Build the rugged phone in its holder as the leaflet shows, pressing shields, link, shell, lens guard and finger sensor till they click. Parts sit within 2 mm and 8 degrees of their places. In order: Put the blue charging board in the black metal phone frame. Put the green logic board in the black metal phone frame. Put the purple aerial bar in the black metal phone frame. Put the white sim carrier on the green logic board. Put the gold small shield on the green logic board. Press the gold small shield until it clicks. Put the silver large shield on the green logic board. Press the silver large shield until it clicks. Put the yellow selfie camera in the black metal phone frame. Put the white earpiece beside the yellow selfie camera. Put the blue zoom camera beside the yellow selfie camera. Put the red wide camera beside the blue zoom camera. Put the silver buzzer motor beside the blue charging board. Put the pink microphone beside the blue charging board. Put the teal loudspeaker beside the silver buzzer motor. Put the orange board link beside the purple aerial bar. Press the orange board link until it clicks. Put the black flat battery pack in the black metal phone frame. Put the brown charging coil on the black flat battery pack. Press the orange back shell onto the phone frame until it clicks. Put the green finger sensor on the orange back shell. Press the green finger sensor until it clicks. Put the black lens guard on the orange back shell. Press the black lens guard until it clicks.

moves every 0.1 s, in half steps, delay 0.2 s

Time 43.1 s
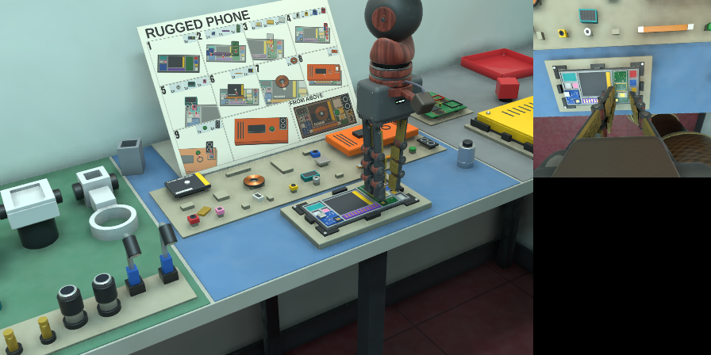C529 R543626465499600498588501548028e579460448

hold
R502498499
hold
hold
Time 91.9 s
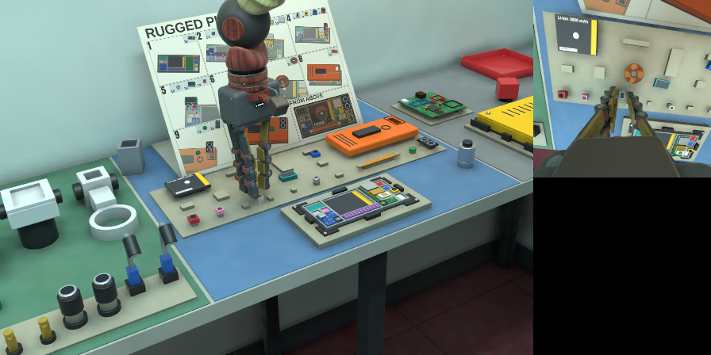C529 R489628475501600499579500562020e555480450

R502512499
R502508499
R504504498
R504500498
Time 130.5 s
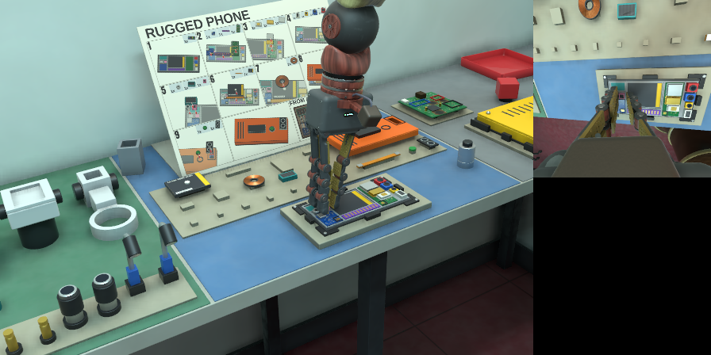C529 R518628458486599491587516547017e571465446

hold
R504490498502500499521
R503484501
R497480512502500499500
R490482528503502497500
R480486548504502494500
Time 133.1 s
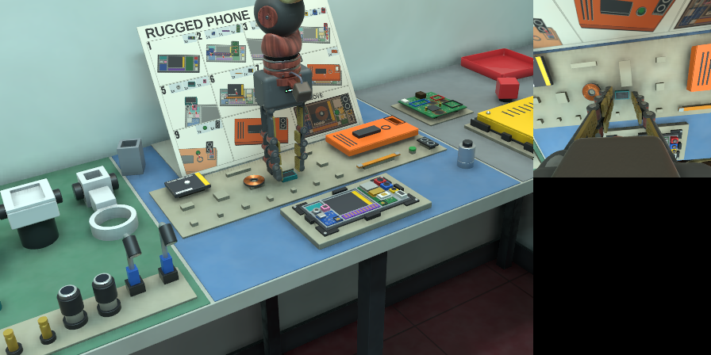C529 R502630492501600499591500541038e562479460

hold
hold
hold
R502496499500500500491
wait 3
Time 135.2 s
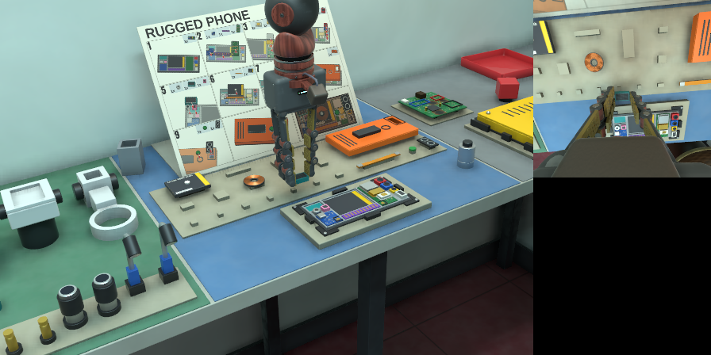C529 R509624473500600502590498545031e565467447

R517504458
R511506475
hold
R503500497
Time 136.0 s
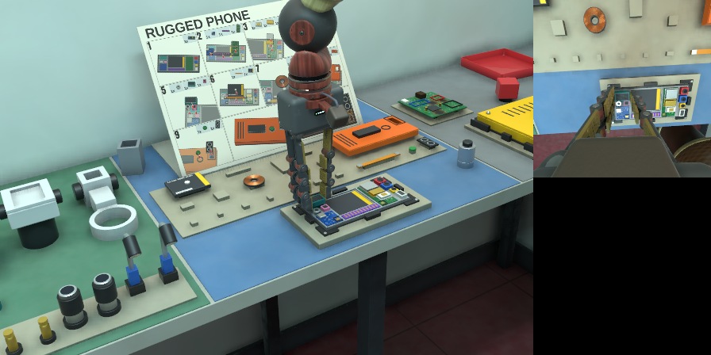C529 R513626461502600503588497547031e564466442

R502498499
R502500499499498503500
R502502499
hold
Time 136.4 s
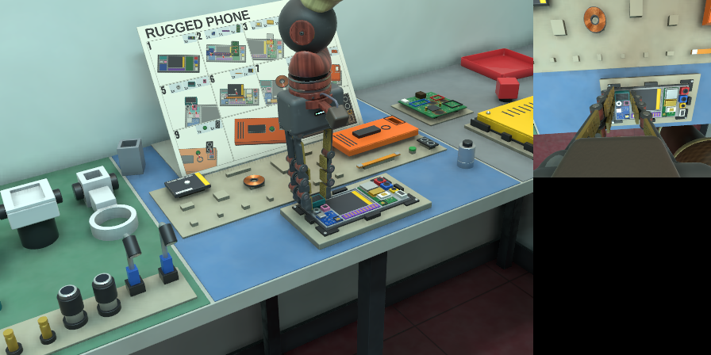C529 R513626461501600503588498547031e563466442

R502500499
R502500499
hold
R504498498497500499500
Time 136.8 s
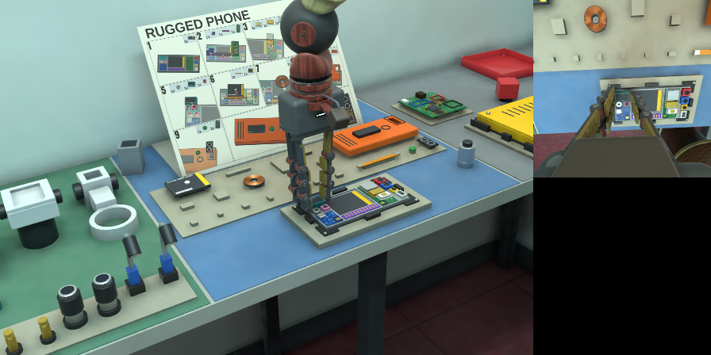C529 R513627461501600502588498547031e563467442

R504500498494500501500
R502500499492500501500
R500500500
hold
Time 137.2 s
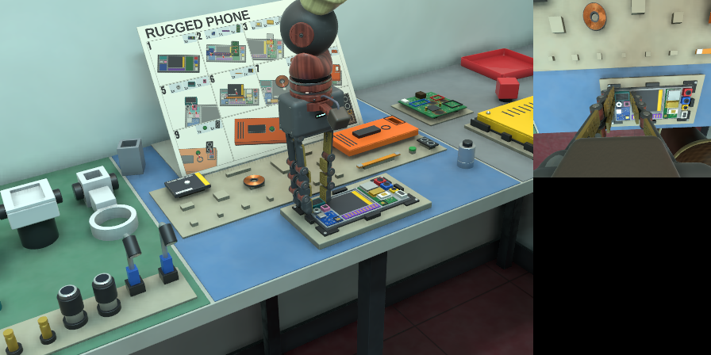C529 R513628461501600499588500547031e563467443

hold
R501498497500500500514
hold
hold
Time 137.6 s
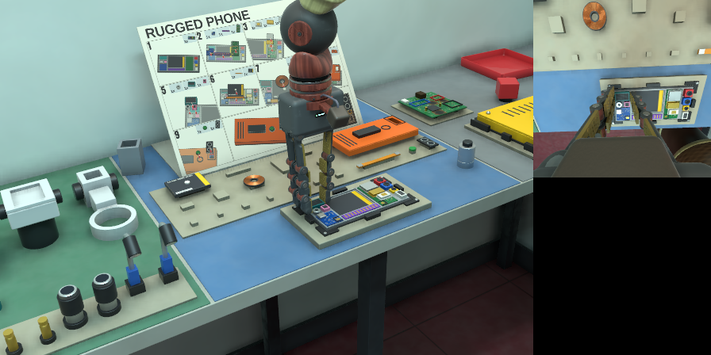C529 R513627461501600498588500547031e563467444

hold
hold
hold
hold
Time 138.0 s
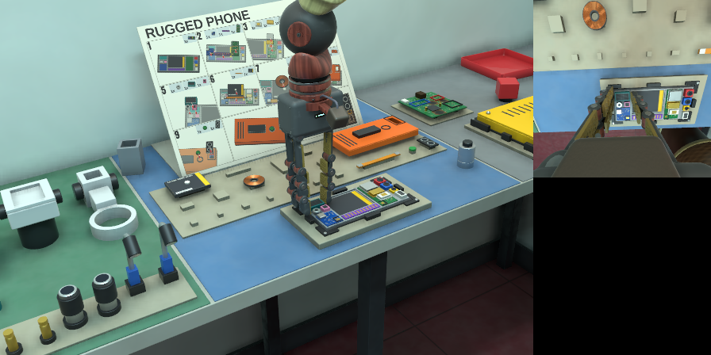C529 R513628461501600498588500547043e563468444

hold
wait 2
R504486500500500500471
R505478502500504500500
R514476511500514500500
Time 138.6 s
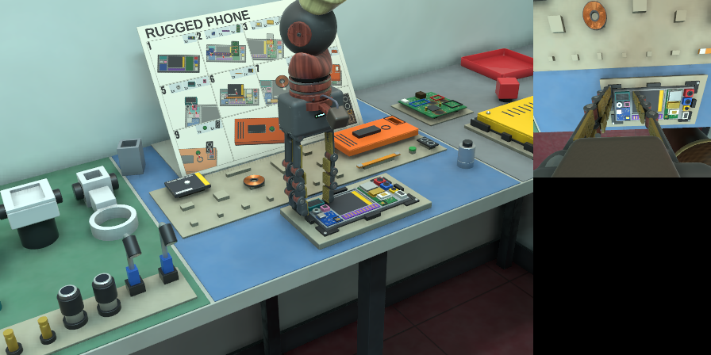C529 R513628461501600498588500547045e563467444

R523484523500526500500
R534490538500542500500
R543492549500556500500
R552494560500566500500
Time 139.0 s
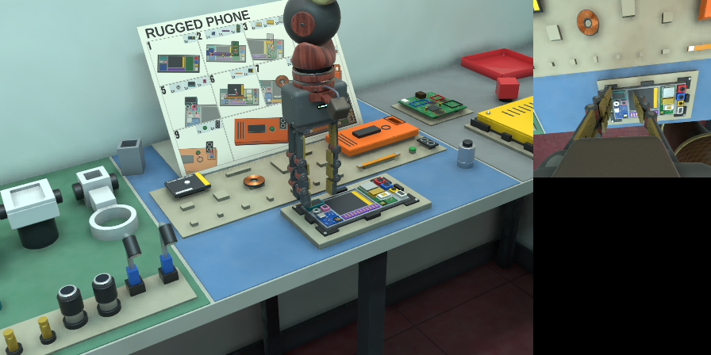C529 R515624464501600498593500536035e567464446

R557494565502572499500
R560496568502576499500
R559498566502576499500
R560498568502576499500
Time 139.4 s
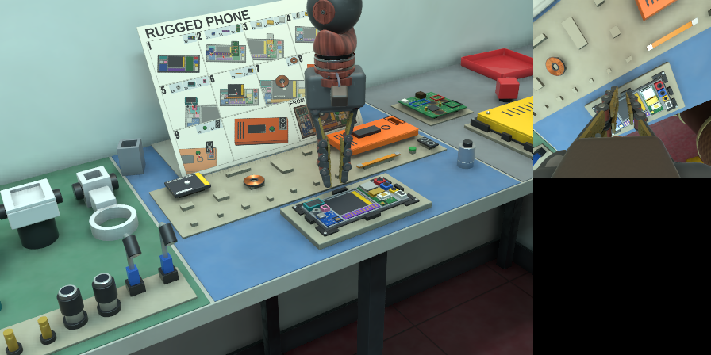C529 R525624476500600498600500490016e573462454

R557498567502576499500
R557498565502574499500
R555500561501570497500
R547504553501560497500
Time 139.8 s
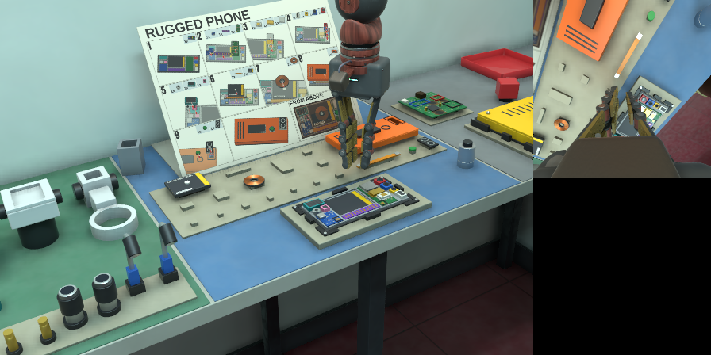C529 R537624490499600499580500441016e579462463

R538506542502548499500
R525510526502530499500
R515510513502516499500
R506506504502508499500
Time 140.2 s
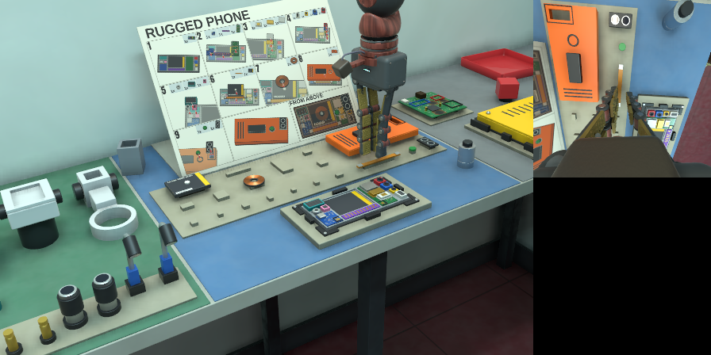C529 R545626500500600499552499414016e583463469

R504500500
hold
hold
hold
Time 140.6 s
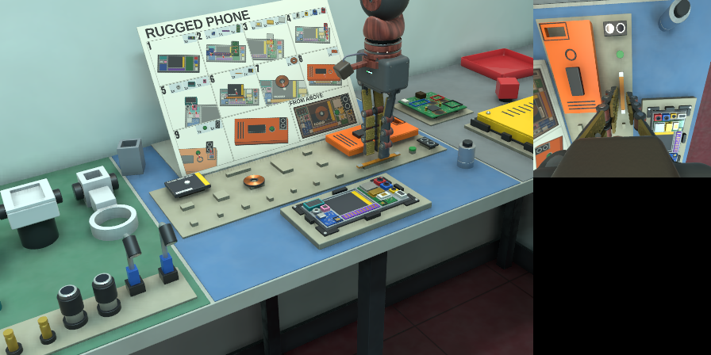C529 R546627501500600500547500412016e583464470

R500504500
R500510500500498500500
R502512499
R502510499
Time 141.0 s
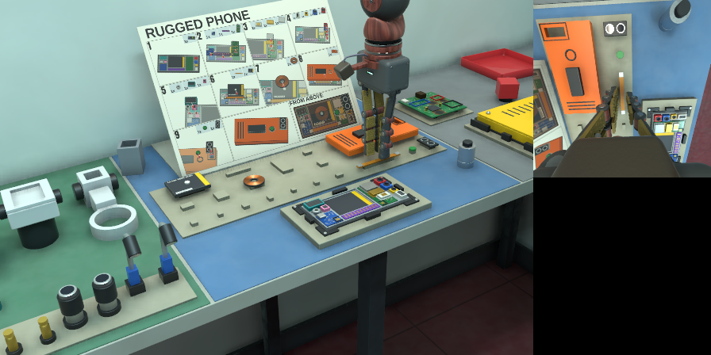C529 R546628501501600500547499412016e582465470

R502506499
hold
R502498499
hold
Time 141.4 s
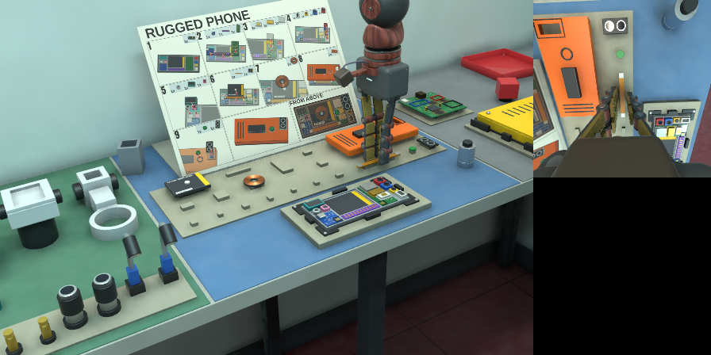C529 R546631501501600500548499412016e581467471

hold
R502496499500500500493
hold
hold
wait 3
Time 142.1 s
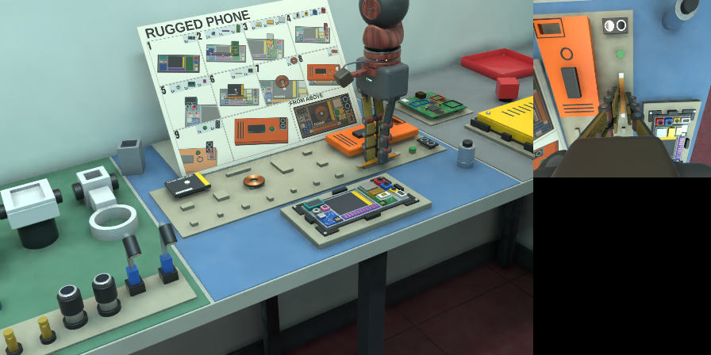C529 R546631501501600500548499412009e581467471

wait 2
R503490497
R501482493
R496474480
R490474463503500501500
R484478439
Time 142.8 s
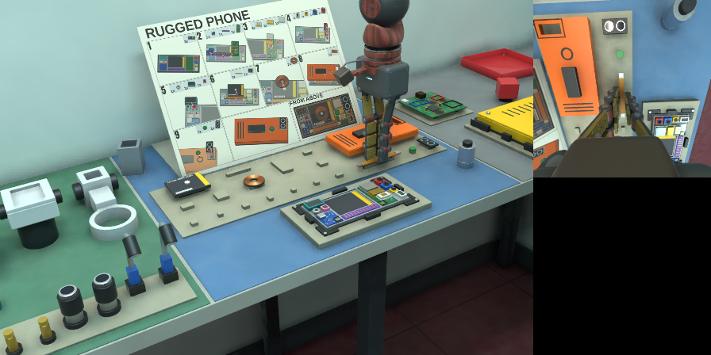C529 R546629500501600500548499412009e582465469

R478484425503500501500
R475488413
R473492409503500501500
R474496406503500501500
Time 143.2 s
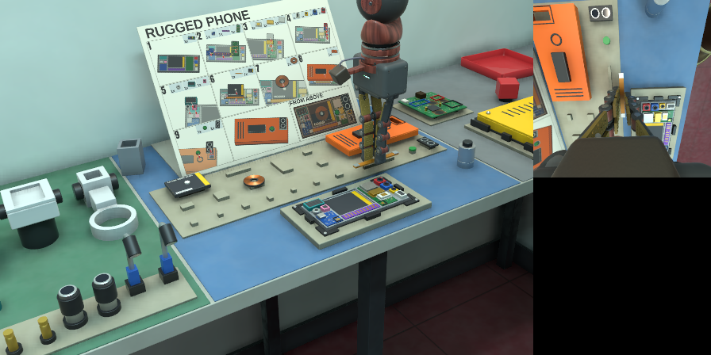C529 R542625488500600502548501412009e579461459

R474496406
R474496411502500504500
R476498415
R479502426501500502500
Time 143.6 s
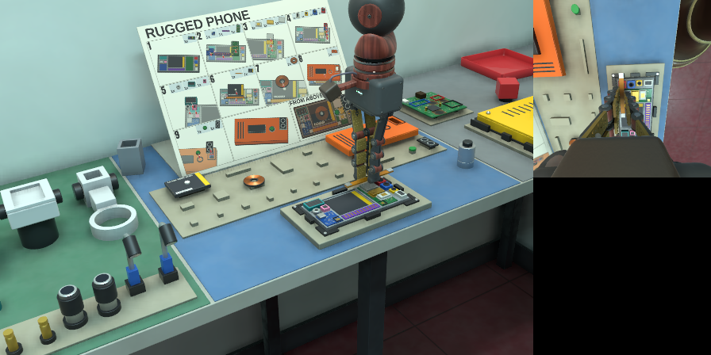C529 R536625470500600504548503412009e575459447

R483502442
R490504463
R495504478501500502500
hold
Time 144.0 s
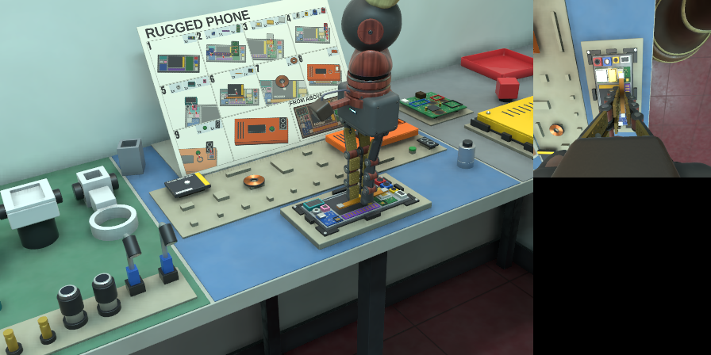C529 R532626456499600505548505412009e572460439

R502500495
hold
hold
hold
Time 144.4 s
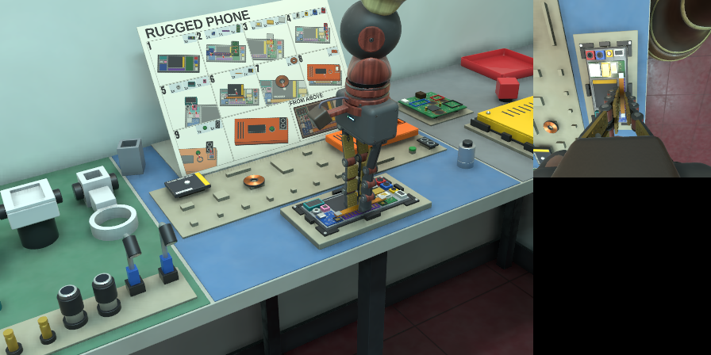C529 R532627454498600506548506412009e571460438

R503498501
R503500501
hold
R502500499
R502500499
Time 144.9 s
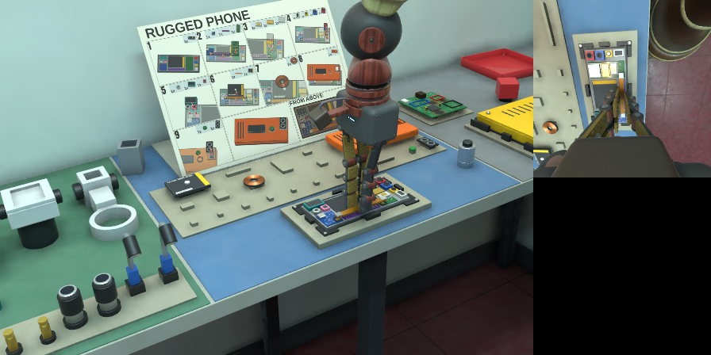C529 R532627455499600506548506412009e571461438

R502502499
R501500497497500499500
R501500497496500500500
R502498499493502499500
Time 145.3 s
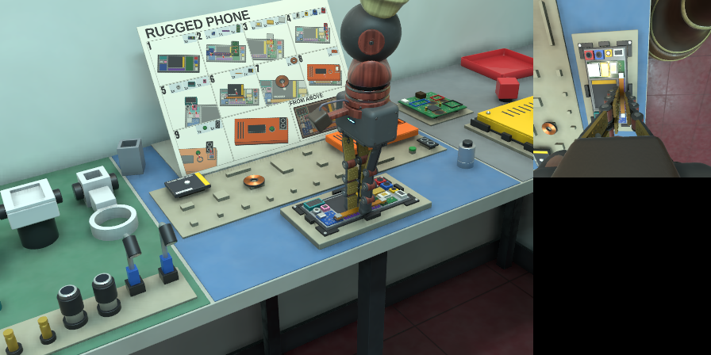C529 R532628455499600506548506412009e570461439

R502498499492502497500
R502498499494500496500
R502498499
hold
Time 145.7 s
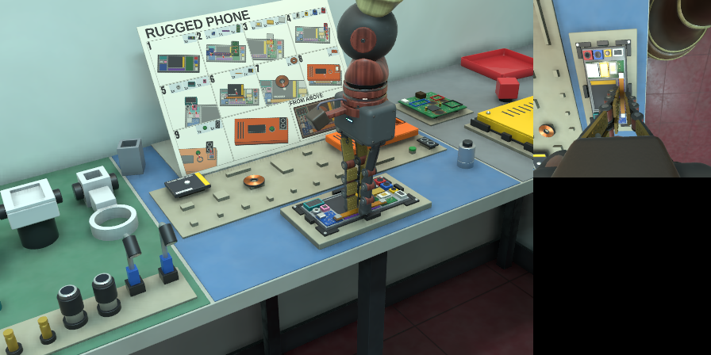C529 R531628454500600501547500412009e570462441

Re481502511
hold
hold
hold
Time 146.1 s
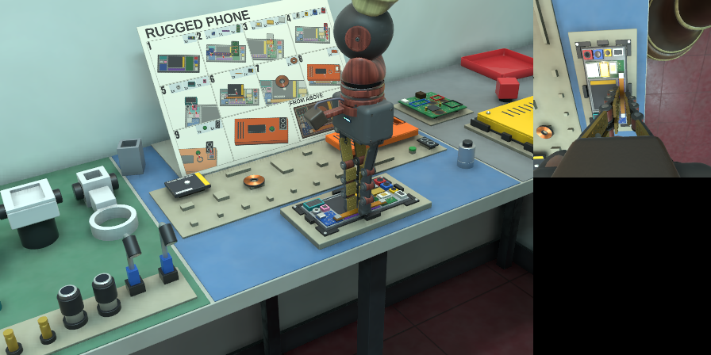C529 R531628454501600500547500412009e569461441

R502498499500500500505
hold
hold
hold
hold
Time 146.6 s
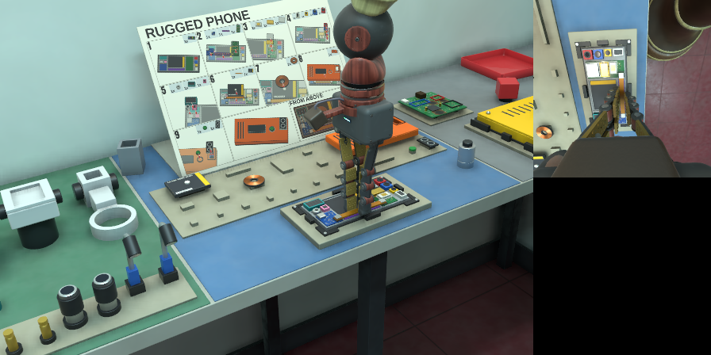C529 R531628454501600500547500412011e568462441

hold
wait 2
R504488498501500502486
R504480498
R502482499498500501500
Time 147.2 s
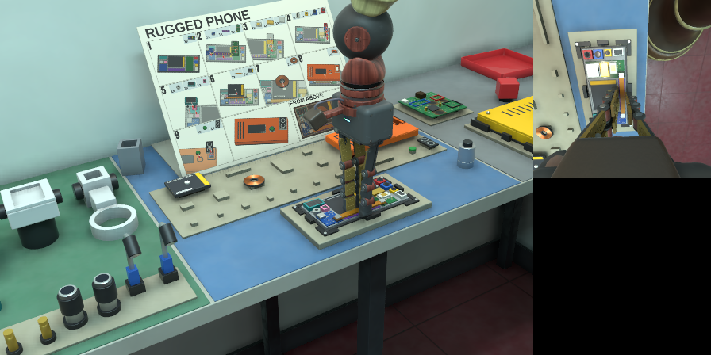C529 R531628454501600500547500412014e569461441

R502494499
hold
hold
hold
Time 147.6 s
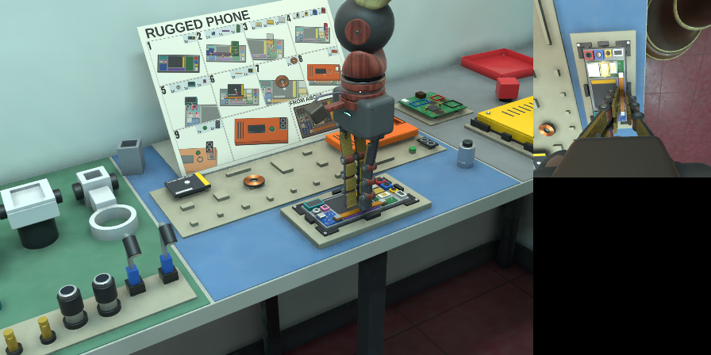C529 R531626454501600499547499412005e570460441

hold
hold
hold
R502500499
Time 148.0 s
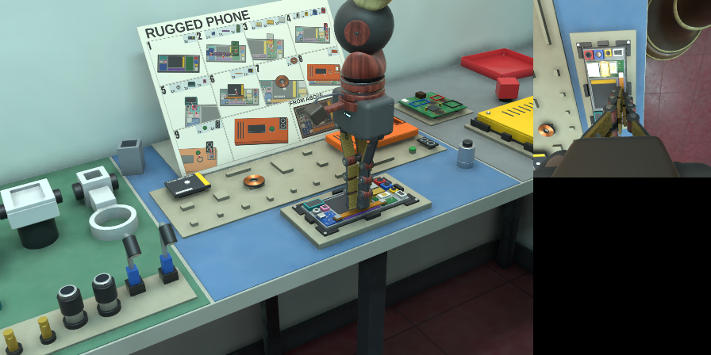C529 R531626454501600499547499412000e570460441

R502502499
R502504499
R502504499
R502506499
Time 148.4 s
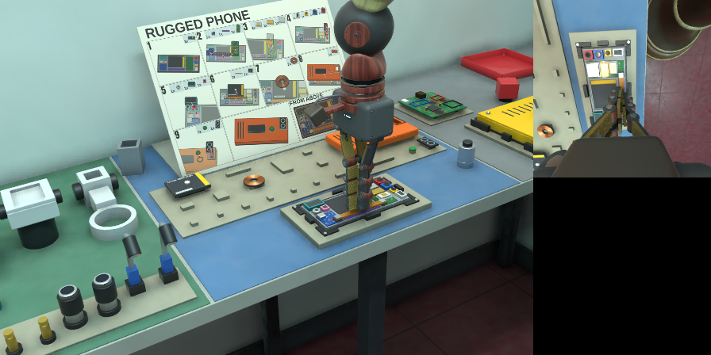C529 R531627454501600499547499412000e569461441

R502504499
hold
hold
R504508498
